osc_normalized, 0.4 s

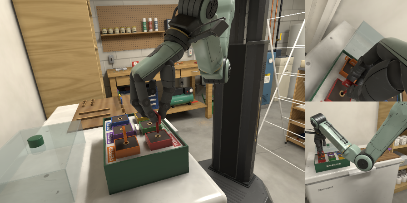R 660 116 148, 0 0 -100, 89 -46 0, 3, tips 20 44 149, 31 66 151, 8 67 150, -14 50 74. Base. Camera 915 393 297, -63 -71 -30, -73 68 -8

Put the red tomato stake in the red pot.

[-0.003, -0.007, -0.063, 0.009, -0.003, -0.046, 1.00, 0.000, 0.000, 0.000, 0.000, 0.000, 0.000, 0.000, 0.000, 0.000, 0.000, 0.000, 0.000, 0.000, 0.000, 0.000]
